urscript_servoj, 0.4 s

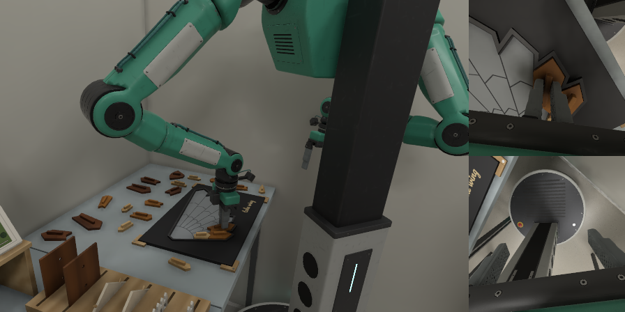R joints -40 3 -18 132 0 -91 9, 176 -132 179, -3 15 -99, 12 -98 -16, 110. L joints -11 48 -67 112 8 -64 -17, 134 232 35, 0 0 -100, -100 -4 0, 11. Torso joints 945. Base. Camera -623 543 561, 86 -38 -34, -38 -92 7
servoj([-0.7062, 0.0582, -0.3141, 2.3071, -0.0023, -1.5953, 0.1591]) # right
rq_move(0) # right
servoj([-0.1842, 0.8358, -1.1620, 1.9490, 0.1360, -1.1117, -0.2978]) # left
rq_move(229) # left
set_torso([0.945])
set_base([0.000, 0.000, 0.0000])

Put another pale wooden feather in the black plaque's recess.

servoj([-0.1797, 0.8304, -1.1389, 2.0247, 0.1536, -1.1956, -0.2612]) # left
set_base([0.000, 0.000, -0.0004])
